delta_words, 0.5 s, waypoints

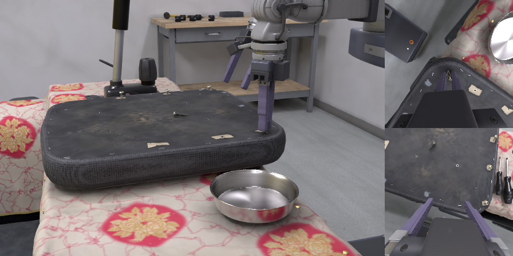R 114 261 1158, -41 88 -22, -47 0 88, 80. L 150 289 874, 0 100 0, -55 0 -84, 12. Camera 378, 0 32 95, 100 1 0

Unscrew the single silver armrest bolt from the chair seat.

R right 0 L right 0 ccw 42 close 2
